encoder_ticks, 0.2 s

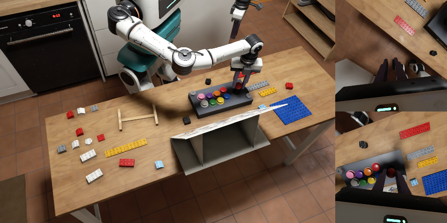R joints 80 5 -83 62 -102 90 -61, 538 -11 97, 0 0 -100, 89 46 0, 33. L joints 96 61 -97 122 -89 87 -111, 380 250 153, 0 0 -100, 14 -99 0, 24. Torso joints 388. Base. Camera 688 -852 1046, -31 46 -83, 83 55 -1
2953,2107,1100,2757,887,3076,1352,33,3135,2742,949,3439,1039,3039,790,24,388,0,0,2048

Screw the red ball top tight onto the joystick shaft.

2947,2101,1113,2750,876,3083,1644,1,3134,2742,949,3438,1039,3039,789,24,388,0,0,2048
